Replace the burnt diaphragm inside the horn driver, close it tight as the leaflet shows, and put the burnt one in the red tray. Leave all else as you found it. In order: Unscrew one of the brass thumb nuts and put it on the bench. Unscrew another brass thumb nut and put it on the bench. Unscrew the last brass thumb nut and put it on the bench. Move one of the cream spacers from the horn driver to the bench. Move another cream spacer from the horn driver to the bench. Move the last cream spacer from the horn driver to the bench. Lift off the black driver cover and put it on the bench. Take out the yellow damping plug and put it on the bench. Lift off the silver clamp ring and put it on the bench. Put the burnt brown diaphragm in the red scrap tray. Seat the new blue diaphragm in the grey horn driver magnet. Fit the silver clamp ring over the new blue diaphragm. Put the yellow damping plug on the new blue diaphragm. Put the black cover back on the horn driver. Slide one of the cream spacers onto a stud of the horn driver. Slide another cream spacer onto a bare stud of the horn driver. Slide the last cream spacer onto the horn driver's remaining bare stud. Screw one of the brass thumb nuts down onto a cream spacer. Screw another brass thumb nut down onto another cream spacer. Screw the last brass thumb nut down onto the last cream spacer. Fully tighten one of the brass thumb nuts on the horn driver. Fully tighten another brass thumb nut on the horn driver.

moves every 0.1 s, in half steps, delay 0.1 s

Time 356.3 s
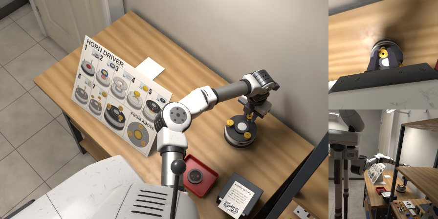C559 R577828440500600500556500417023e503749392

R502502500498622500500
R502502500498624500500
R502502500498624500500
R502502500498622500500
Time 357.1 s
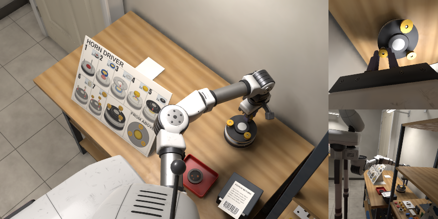C559 R577828440500600500410500456023e502753392

R502502498498622502500
R502502498498614500500
R502502498498576500500
hold
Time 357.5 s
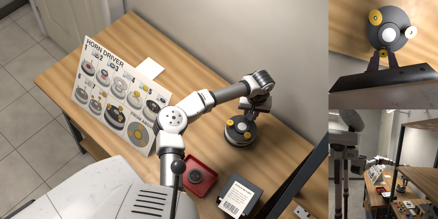C559 R577828440500600501404500528023e502755392

hold
hold
R502502498500500500509
hold
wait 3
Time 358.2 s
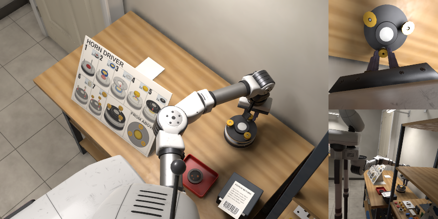C559 R577828440500600501405500531032e502755392

hold
R498500500500474500500
R498498500500430500500
R500498500500394500500
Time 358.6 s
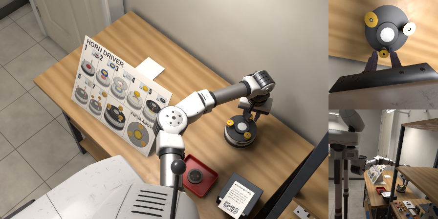C559 R577828440500600500402500519032e502755392

R500500500500380500500
R500502500502376498500
R500500500502376498500
R500500500502378500500
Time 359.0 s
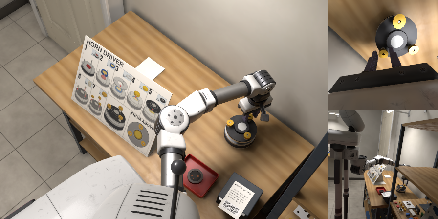C559 R577828440500600500414500449032e502754392

R500500500500378500500
R500500500500378498500
R500500500502376498500
R500500500502376500500
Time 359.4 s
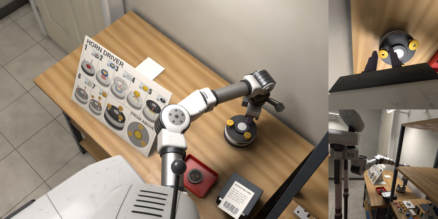C559 R577828440500600500482499402032e503752392

R500500500502378500500
R500500500500378498500
R500498500502378498500
R500498500502378498500
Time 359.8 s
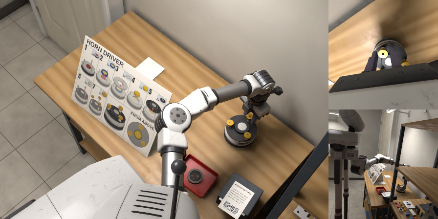C559 R577828440500600499571499429032e503749392

R500500500502378500500
R500502500500376500500
R502500500500376498500
R500500500502378498500
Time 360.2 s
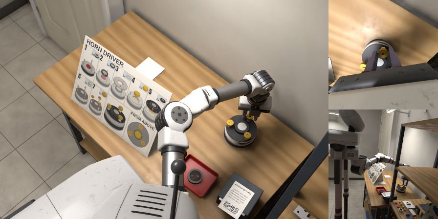C559 R577828440500600500600500507032e505746392

R498498500502378500500
R498498502500378500500
R500500502500378498500
R500502500500402500488
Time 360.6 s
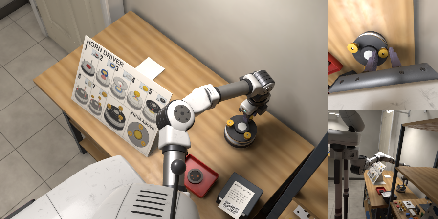C559 R577828440500600500560500580032e506743391

R502500498500448500500
R500498500
hold
hold
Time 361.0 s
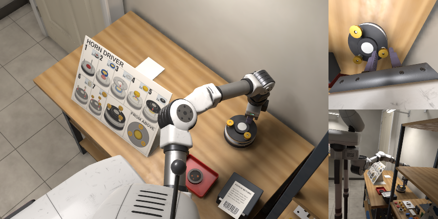C559 R577828440500600500530500595024e506742391

hold
R500500500500526500500
R500500500500570500500
R500500500500606500500
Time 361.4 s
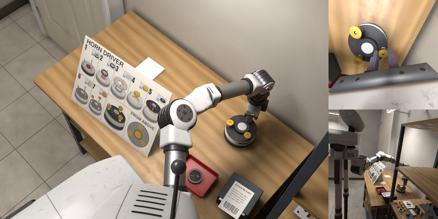C559 R577828440500600500536500593023e506742391

R500500500500620502500
R500500500498624502500
R500502500498624502500
R500502500498622500500
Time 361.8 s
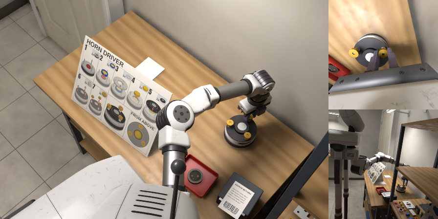C559 R577828440500600500595500530023e505746392

R500502500498622500500
R500502500498624500500
R502502500498624500500
R502502500498622502500
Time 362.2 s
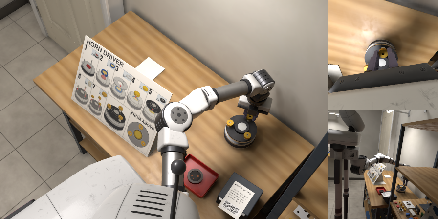C559 R577828440500600500585500448023e504749392

R502502500500622500500
R502502500500622500500
R502502500498624500500
R502502500498624502500
